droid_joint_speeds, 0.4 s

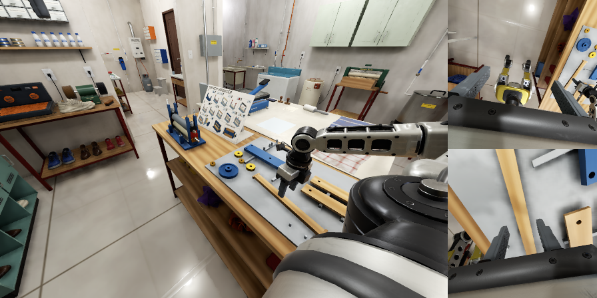R joints 75 110 -95 124 84 -71 23, 236 -457 72, 0 0 -100, -14 -99 0, 50. L joints 151 -6 -127 41 -22 114 -139, 403 16 531, 0 0 -100, 0 -100 0, 110. Torso joints 461. Base. Head -40 34. Camera 108 -57 493, 63 -53 -56, -64 -77 0

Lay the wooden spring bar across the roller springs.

[-0.11, -0.12, -0.18, -0.09, -0.14, 0.26, 0.06, 0.55, 0.00, 0.00, 0.00, 0.01, 0.00, 0.00, 0.00, 0.00, 0.000, 0.000, 0.000, 0.000, 0.00, 0.00]
